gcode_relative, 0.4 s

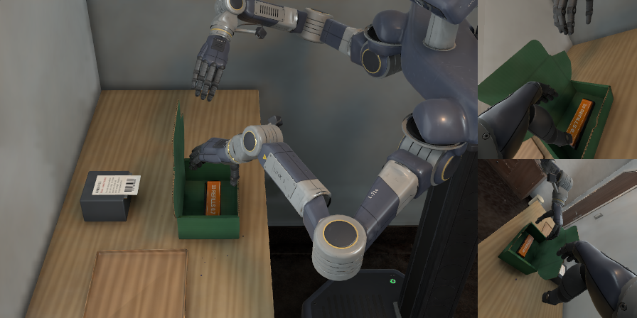R 543 -197 1023, 31 19 -93, 5 97 22, 84, tips 15 -2 124, 21 97 125, 4 97 125, -12 97 122, -28 97 106. L 519 33 930, 9 -19 -98, -79 58 -19, 84, tips 15 3 124, 21 -96 126, 4 -96 125, -13 -97 122, -27 -95 107. Base. Camera 478 1131 1830, -1 -79 -62, -100 1 0

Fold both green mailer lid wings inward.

T1 G91 G1 X13.2 Y10.5 Z0.9 A-2.1 B-4.2 C11.9 S84.6
T2 G91 G1 X-1.2 Y21.4 Z19.9 A3.2 B-5.6 C-14.6 S84.2
